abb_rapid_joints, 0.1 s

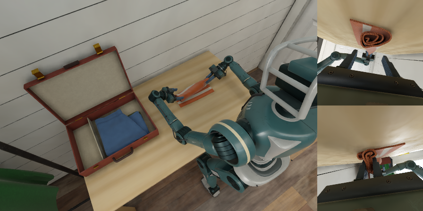R joints 37 10 0 58 68 -96 92, 551 -129 34, 1 86 -50, -100 1 0, 15. L joints 35 9 2 69 68 -103 99, 534 129 79, -1 -87 -50, 100 -2 1, 72. Torso joints 389. Base. Camera -37 514 1006, 51 -20 -84, -49 -87 -9
T_ROB_R: MoveAbsJ [36.7,9.6,-0.3,58.2,68.0,-96.0,92.3], vmax, fine, tool0;
T_ROB_R: g_MoveTo 15.1;
T_ROB_L: MoveAbsJ [35.2,9.2,2.0,69.3,68.4,-102.5,99.5], vmax, fine, tool0;
T_ROB_L: g_MoveTo 72.2;
Set_torso [389.0];
Set_base [0.0,0.0,0.0];

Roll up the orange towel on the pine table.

T_ROB_R: MoveAbsJ [36.7,9.7,-0.4,58.1,67.8,-96.0,92.2], vmax, fine, tool0;
T_ROB_R: g_MoveTo 9.7;
T_ROB_L: MoveAbsJ [35.2,9.2,1.9,69.4,68.2,-102.4,100.1], vmax, fine, tool0;
Set_base [-0.1,0.3,0.0];
